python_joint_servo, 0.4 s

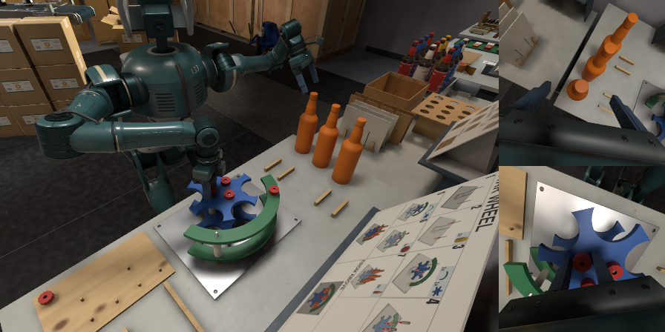R joints 103 30 -102 105 -80 82 -144, 429 -90 147, 0 0 -100, -60 80 0, 38. L joints 140 105 -97 132 -95 107 43, 313 453 303, 50 18 -85, 35 -94 0, 110. Torso joints 368. Base. Camera 919 -362 724, -57 49 -65, 63 78 3
right.servo_j([1.804, 0.524, -1.788, 1.827, -1.400, 1.430, -2.517])
right.gripper.move(0.038)
left.servo_j([2.450, 1.835, -1.692, 2.305, -1.661, 1.875, 0.748])
left.gripper.move(0.110)
torso.move(0.368)
base.move(0.000, 0.000, 0.000)

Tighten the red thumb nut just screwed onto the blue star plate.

right.servo_j([1.804, 0.524, -1.788, 1.826, -1.399, 1.430, -2.500])
right.gripper.move(0.000)
